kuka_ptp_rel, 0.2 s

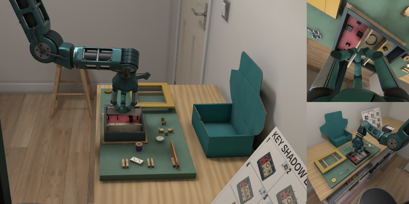R joints -6 13 78 43 -100 87, 418 120 90, -7 5 -100, 26 -96 -6, 0, tips 0 -11 153, 6 3 151, -6 4 152. Torso joints 833. Base. Camera 717 -1176 803, -13 88 -45, 98 17 5

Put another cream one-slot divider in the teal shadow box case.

PTP_REL {A1 -0.08, A2 -0.44, A3 0.03, A4 -0.10, A5 0.84, A6 -0.67}
